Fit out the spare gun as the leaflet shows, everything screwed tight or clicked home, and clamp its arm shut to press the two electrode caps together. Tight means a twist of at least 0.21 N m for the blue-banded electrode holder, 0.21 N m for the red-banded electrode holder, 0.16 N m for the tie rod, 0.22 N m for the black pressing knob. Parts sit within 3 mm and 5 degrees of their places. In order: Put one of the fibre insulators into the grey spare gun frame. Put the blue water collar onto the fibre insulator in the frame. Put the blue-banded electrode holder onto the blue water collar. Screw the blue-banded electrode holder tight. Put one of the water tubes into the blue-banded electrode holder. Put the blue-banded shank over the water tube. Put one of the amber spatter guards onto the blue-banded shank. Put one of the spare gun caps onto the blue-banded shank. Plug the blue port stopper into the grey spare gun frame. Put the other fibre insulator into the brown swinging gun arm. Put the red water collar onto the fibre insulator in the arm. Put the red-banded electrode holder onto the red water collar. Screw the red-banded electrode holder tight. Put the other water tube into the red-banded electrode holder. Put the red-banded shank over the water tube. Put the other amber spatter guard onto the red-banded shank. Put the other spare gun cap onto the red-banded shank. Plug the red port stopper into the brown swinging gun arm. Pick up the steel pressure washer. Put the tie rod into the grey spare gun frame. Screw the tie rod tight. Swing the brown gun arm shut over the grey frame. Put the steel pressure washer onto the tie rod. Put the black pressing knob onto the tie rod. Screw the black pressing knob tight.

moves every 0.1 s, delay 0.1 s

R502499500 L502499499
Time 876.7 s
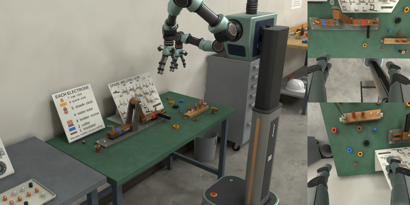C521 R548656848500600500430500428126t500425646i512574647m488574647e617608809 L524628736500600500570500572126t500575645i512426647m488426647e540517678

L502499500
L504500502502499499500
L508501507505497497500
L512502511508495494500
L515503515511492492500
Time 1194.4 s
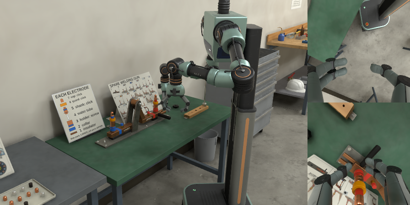C521 R520699779500600500498500400031t500475645i512524646m488523647e599645779 L523653627501600502596499474048t500533630i512468630m488468630e590600586

B515515446
B517518439
B518520432
B520521427
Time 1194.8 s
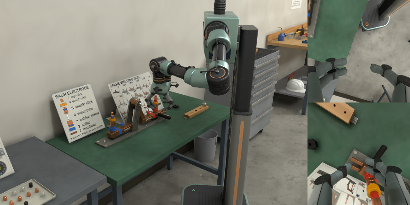C521 R525699787501600500481500402031t500475645i512524646m488523647e603645773 L501653637502600502590499457048t500533630i512468630m488468630e560600584

B521521424
B523523419
B522523419
B523523417
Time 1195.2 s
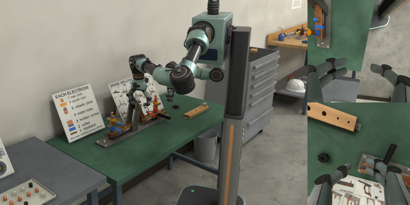C521 R534699795501600500458500409031t500475645i512524646m488523647e606645764 L475653655502600501578499437048t500533630i512468630m488468630e520600590

L502499501 B523523417
B524523417
B523523419
B521521423
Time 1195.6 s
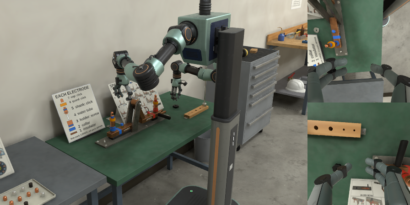C521 R544699802500600500438500422031t500475645i512524646m488523647e607644754 L454653680502600501561499421048t500533630i512468630m488468630e483600606

B519520428
B518519434
B516517441
B514515447
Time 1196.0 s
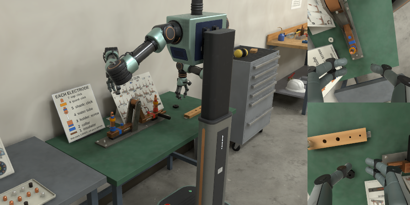C521 R554699805500600500424500435031t500475645i512524646m488523647e607644746 L442653703503600500544499410048t500533630i512468630m488468630e455600625

B512513455
B510511463
B507508473
B504505483
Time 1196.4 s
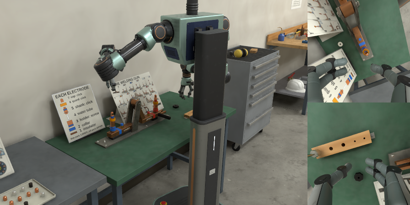C521 R560699806500600500417500444031t500475645i512524646m488523647e606644741 L437653718503600500534499406048t500533630i512468630m488468630e441600638

B502502492
hold
hold
hold
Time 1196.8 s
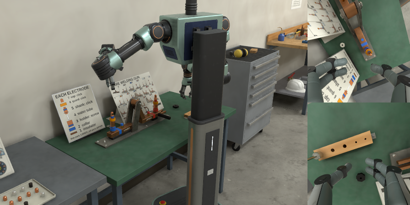C521 R561699806500600500416500446031t500475645i512524646m488523647e606644741 L437653719502600500532499405048t500533630i512468630m488468630e440600640

hold
hold
L497512504500502500500
L494525509500504501500
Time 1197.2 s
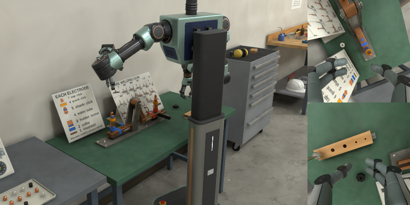C521 R561699806500600500416500446031t500475645i512524646m488523647e606644741 L436655720502600500531499405048t500533630i512468630m488468630e442604641

L493536514500506501500
L491542517500507501500
L491547518500508501500
L490548518500508501500
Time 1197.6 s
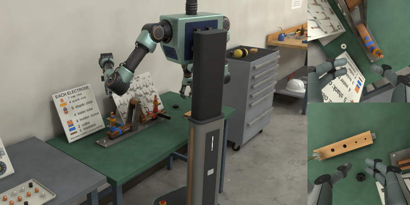C521 R561699806500600500416500446031t500475645i512524646m488523647e605645741 L432673727502600500522499402048t500533630i512468630m488468630e458628654

L490548518500508502500
L489547518500508502500
L489547518500509502500
L488547518501509502500
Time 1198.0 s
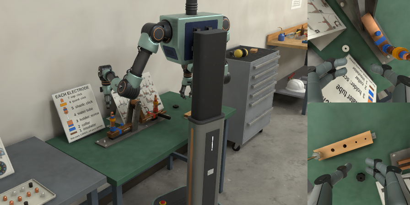C521 R561699806500600500416500446031t500475645i512524646m488523647e606644741 L427693734502600499510499401048t500533630i512468630m488468630e469638668

L491540514501506502500
L495533509501504501500
L498520503
hold
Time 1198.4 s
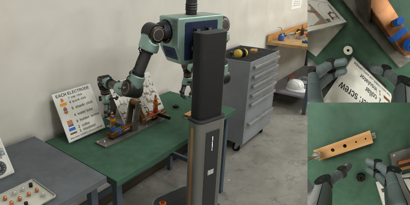C521 R561699807500600499416500446031t500475645i512524646m488523647e606644741 L424707739501600500504500400048t500533630i512468630m488468630e471639676

L500500499500500501500
hold
hold
L501507506
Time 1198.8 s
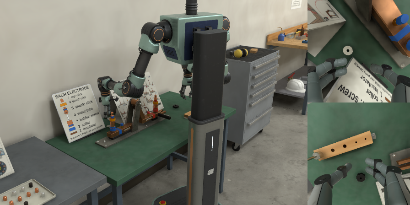C521 R561699806500600500416500446031t500475645i512524646m488523647e606644741 L424708739500600500503500400048t500533630i512468630m488468630e471639676

L502518514
L503525520500499500500
L503527521
L503526517
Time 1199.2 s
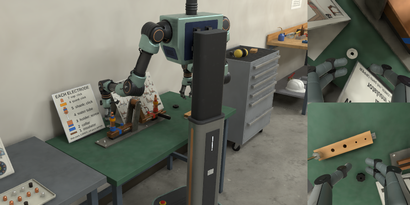C521 R561699807500600500416500446031t500475645i512524646m488523647e606644741 L424717746501600499505499400048t500533630i512468630m488468630e473640686

L503525512
L502523506
L501522502
L501519499
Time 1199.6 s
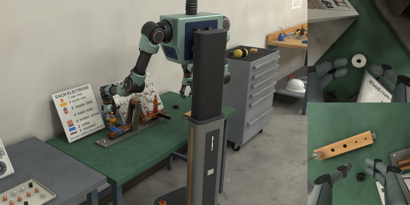C521 R561699806500600500416500446031t500475645i512524646m488523647e606644741 L425728750501600499505499400048t500533630i512468630m488468630e473639694

L501513499
L501507499
L500502500
hold
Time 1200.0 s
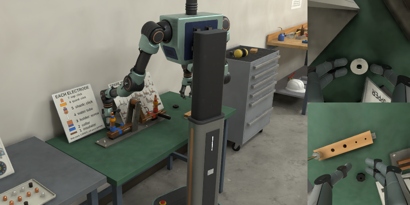C521 R561699806500600500416500446031t500475645i512524646m488523647e606644741 L425732750500600500504500400048t500533629i512469630m488468630e472638696

Li500499501
Rt500501500i500499500m500499500 Lt500499500i500501501m500501501
Lt500496500i500504501m500505501
hold
Lt500495500i500505500m500505500
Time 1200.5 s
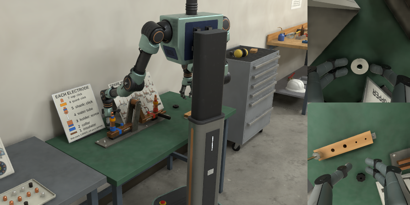C521 R561699807500600499416500446030t500476645i512523646m488523647e606644741 L425732750500600500504500400042t500530629i512471630m488471630e472638696

Lt500495500i500505500m500505500
Li500505500m500505500
Lt500497500i500505500m500505500
Lt500497500i500505500m500505500
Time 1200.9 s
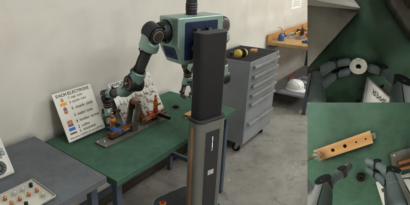C521 R561699806500600500416500446029t500476645i512523646m488523647e606644741 L425732750500600500504500400033t500526629i512476630m488477630e472638696

Lt500500501i500500501m500504500
Lt500501500i500501500m500500501
Lt500495497i500505498m500504498
Lt500488494i500510496m500509496
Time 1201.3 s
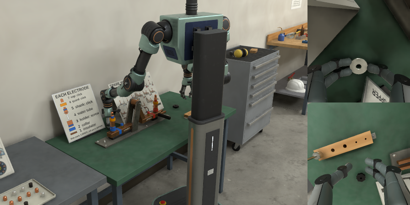C521 R561699807500600500416500446029t500476645i512523646m488523647e606644741 L425732750500600500504500400031t500526629i512478630m488479630e472638696

R501499499 Lt500485492i500512494m500511494
R512502502504498495500 L501494499t500490496i500509497m500508497
R527505507508494488500 L501487498t500488495i500511496m500510496
R538507510512491483500 L501479498t500489496i500510497m500509497
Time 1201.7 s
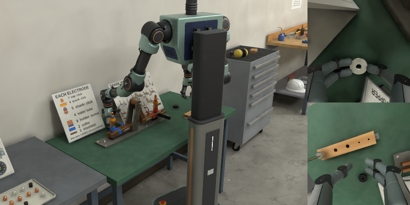C521 R567700808508600505419510443029t500476645i512523646m488523647e606644739 L425730749500600500505500400029t500525629i512478630m488479630e473639695

R544507511514489480500 L503475497
R545504510514488479500 L506467493t500488495i500511496m500510496
R542499509513487479500 L509459488t500486493i500512494m500512494
R539495508512486478500 L510452486t500485492i500514494m500513494
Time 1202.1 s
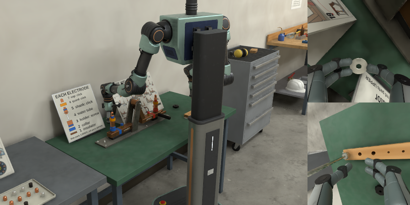C521 R585702813534590527437543435029t500476645i512523646m488523647e610643731 L427717747500600500504500400029t500525629i512478631m488480630e475641685

R536492507510486478500 L511450485t500484492
R530490506508486479500 L511450485
R525489505507486481500 L511451485i500514493
R520488504506487483500 L509458487
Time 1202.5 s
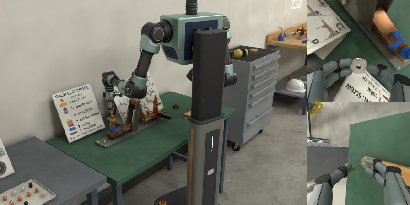C521 R599698816551573546467565432029t500476645i512523646m488523647e612641724 L432696740500600500504500400028t500524629i512479631m488480631e475641674

R517487503505488483500 L507466490
R515487503504488484500 L505479493
R514487502504489485500 L502491497
R511487502503489485500
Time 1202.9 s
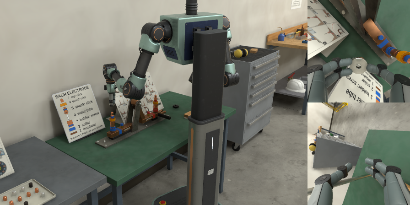C521 R605692818557557559495574433029t500476645i512523646m488523647e614639719 L434687738500600500504500400028t500524629i512479631m488480631e473639670

R509487501502489485500
R507487500502489486500
R506487499502489486500
R504488499502489485500
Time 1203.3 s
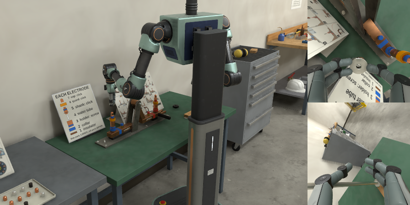C521 R608686819557544569522573436029t500476645i512523646m488523647e616637715 L434687738500600500504500400028t500524629i512479631m488480631e473639670

R503488499502489484500
R502488498502488484500
R500487497501487483500
R497487497500486482500
